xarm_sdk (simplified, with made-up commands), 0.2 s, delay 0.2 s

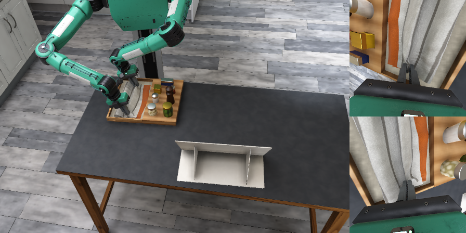R 586 -114 37, 6 33 -94, 19 92 34, 2. L 369 -68 37, 6 35 -94, -18 -92 -35, 9. Base. Camera 1865 133 1363, -68 0 -74, 7 100 -6
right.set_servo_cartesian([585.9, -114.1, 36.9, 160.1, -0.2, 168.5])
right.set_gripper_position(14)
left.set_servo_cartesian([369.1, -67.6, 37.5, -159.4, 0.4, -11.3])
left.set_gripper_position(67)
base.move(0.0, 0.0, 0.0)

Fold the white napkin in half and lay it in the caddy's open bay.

right.set_servo_cartesian([585.8, -115.9, 28.8, 171.4, 0.1, 168.5])
right.set_gripper_position(4)
left.set_servo_cartesian([368.4, -69.1, 29.3, -170.8, 0.0, -11.3])
left.set_gripper_position(37)
